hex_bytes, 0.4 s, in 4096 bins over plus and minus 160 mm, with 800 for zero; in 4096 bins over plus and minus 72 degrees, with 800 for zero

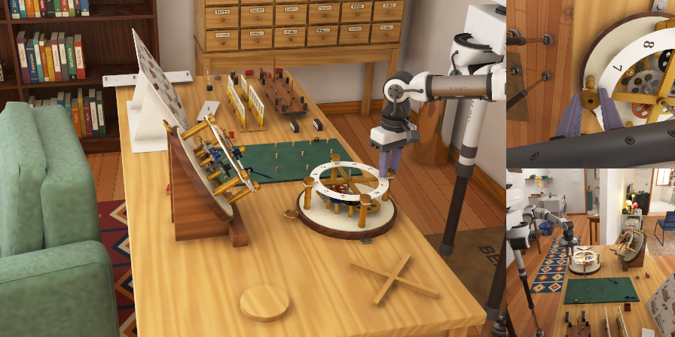R 356 739 1368, 1 100 0, -85 0 -53, 25. Base. Camera 848, 1 48 88, 100 -2 0

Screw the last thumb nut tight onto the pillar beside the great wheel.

8007F98007FE803B39FF9800800800
